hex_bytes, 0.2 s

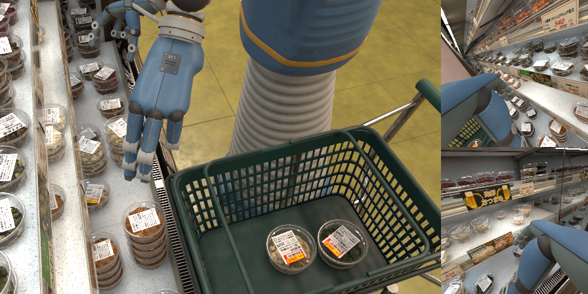R -385 876 1238, -34 74 -58, -89 -5 45, 129, tips 27 -3 198, 41 152 200, 11 152 200, -18 64 106. L -150 639 573, -18 98 -11, 11 13 99, 144, tips 27 10 198, 42 -160 200, 11 -159 200, -18 -65 107. Camera 1161, 0 75 66, 100 0 0

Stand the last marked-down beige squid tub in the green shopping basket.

7FD8088038008008002998008008008008008008008008008008008009309679997AF89283F105800800800800800800800800800800800800
